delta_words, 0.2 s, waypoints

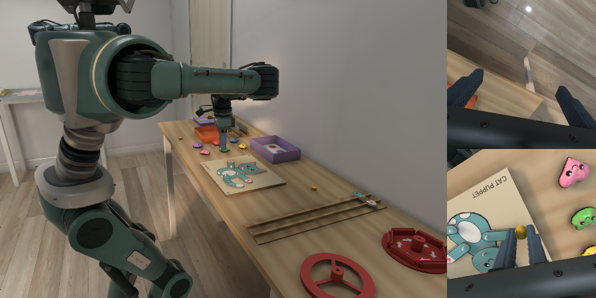R 0 402 1038, 1 100 0, -17 1 99, 17. L -428 202 1339, 0 100 0, -64 0 77, 110. Base. Camera 469, 0 37 93, 100 -1 0

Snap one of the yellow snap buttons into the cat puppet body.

R right 50 down 12 near 116 cw 22 tipleft 1 close 17 L right 0 B500500500
